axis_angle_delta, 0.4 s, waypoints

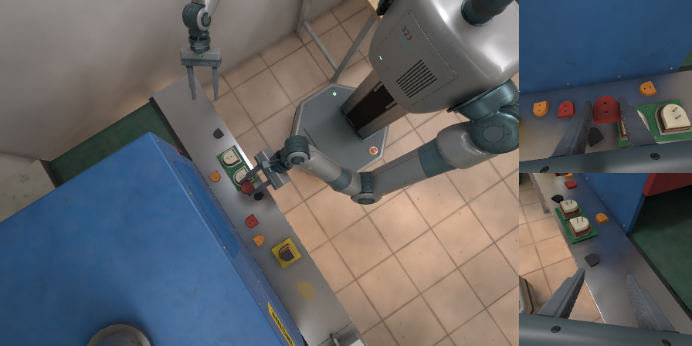R 594 -345 135, 39 56 -73, 82 -57 0, 68. L 640 21 135, 69 1 -72, 0 -100 -1, 43. Base. Camera 640 79 1143, -6 -8 -100, -84 54 1

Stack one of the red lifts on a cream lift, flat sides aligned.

right position: 0.0 0.0 0.0
left position: -0.5 -5.2 -3.5; rotation: -0.48 -0.03 -0.88 0.4; gripper: 3.4
base: 0.0 0.0 0.0
